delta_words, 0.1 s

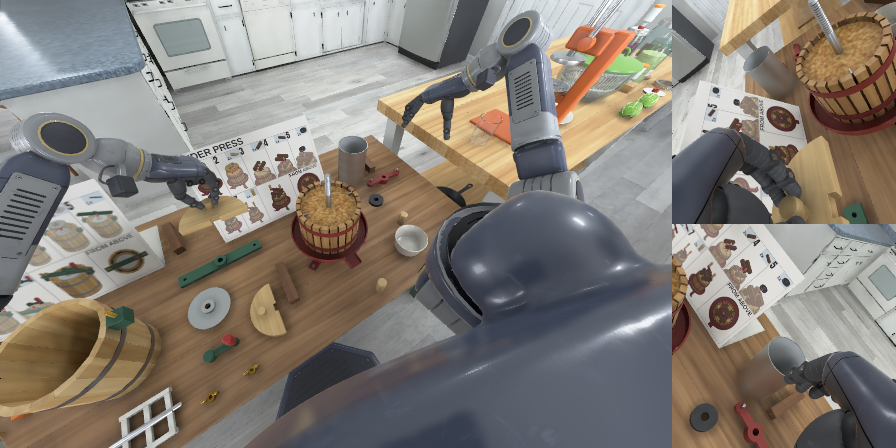R 245 348 566, 0 100 0, -84 0 54, 96, tips 15 -12 123, 21 106 124, 4 106 125, -13 107 122, -28 104 102. L -302 394 347, 0 100 1, -70 0 -72, 13, tips 15 -31 124, 24 -59 125, 7 -59 126, -10 -43 56, -22 -42 51. Base. Head -32 54. Camera 671, 0 81 58, 100 0 0

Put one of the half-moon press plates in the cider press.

R right 0t500500500 L right 50 up 1 away 25 ccw 1 close 12t501487496i498509497m500505498r500500500l501501500 B500500500
